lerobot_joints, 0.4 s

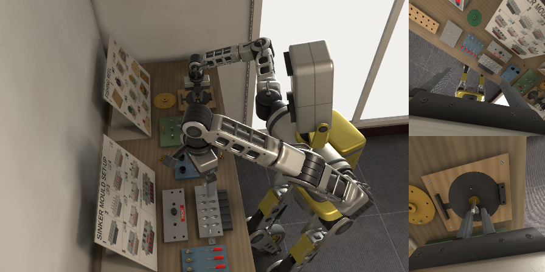R joints 84 122 -102 91 -87 72 -100, 136 -645 859, 0 0 -100, -93 36 0, 19. L joints 143 -4 -123 35 -32 115 -143, 446 40 1303, 0 0 -100, 0 -100 0, 110. Torso joints 390. Base. Camera 689 600 2166, -28 -59 -76, -89 45 -3
{"right_j1.pos": 83.9, "right_j2.pos": 121.8, "right_j3.pos": -102.5, "right_j4.pos": 91.4, "right_j5.pos": -86.9, "right_j6.pos": 72.1, "right_j7.pos": -99.9, "right_grip.pos": 18, "left_j1.pos": 142.7, "left_j2.pos": -4.1, "left_j3.pos": -122.7, "left_j4.pos": 35.3, "left_j5.pos": -32.1, "left_j6.pos": 115.4, "left_j7.pos": -142.9, "left_grip.pos": 100, "t1.pos": 389.8, "forward.pos": 0.0, "left.pos": 0.0, "turn_left.pos": 0.0}

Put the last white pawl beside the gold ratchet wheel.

{"right_j1.pos": 81.6, "right_j2.pos": 119.1, "right_j3.pos": -94.8, "right_j4.pos": 97.2, "right_j5.pos": -87.4, "right_j6.pos": 77.4, "right_j7.pos": -68.9, "right_grip.pos": 18, "left_j1.pos": 142.7, "left_j2.pos": -4.2, "left_j3.pos": -122.9, "left_j4.pos": 35.2, "left_j5.pos": -31.9, "left_j6.pos": 115.4, "left_j7.pos": -143.0, "left_grip.pos": 100, "t1.pos": 390.0, "forward.pos": 0.0, "left.pos": 0.0, "turn_left.pos": 0.0}
